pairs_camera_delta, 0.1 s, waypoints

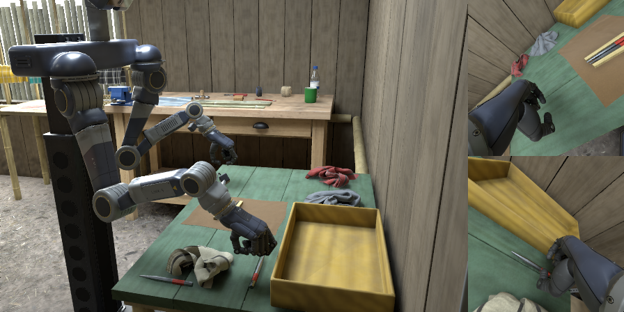R 49 246 975, 9 95 29, 96 0 -29, 12, tips 18 28 106, 18 66 107, 6 43 74, -10 40 66, -22 39 59. L -39 37 1538, 2 95 31, -97 -6 25, 11, tips 17 -29 107, 17 -65 108, 6 -44 74, -10 -40 66, -21 -39 59. Base. Camera 580, -2 -95 -30

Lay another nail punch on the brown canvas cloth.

R: position x=+1 y=+7 z=+2 grip=+1 thumb thumb_x=+0 thumb_y=-1 thumb_z=+1 index index_x=+0 index_y=+0 index_z=+1 middle middle_x=+0 middle_y=+0 middle_z=-1 ring ring_x=+0 ring_y=+0 ring_z=+0 little little_x=+0 little_y=+0 little_z=+0 | L: position x=+0 y=+1 z=+0 rotation rx=+0.1 ry=-0.1 rz=+0.0 grip=+1 thumb thumb_x=+0 thumb_y=+0 thumb_z=+0 index index_x=+0 index_y=+0 index_z=-1 middle middle_x=+0 middle_y=+0 middle_z=+0 ring ring_x=+0 ring_y=+0 ring_z=+0 little little_x=+1 little_y=+0 little_z=-1 | base forward=+0 left=+0 turn_left=+0.0
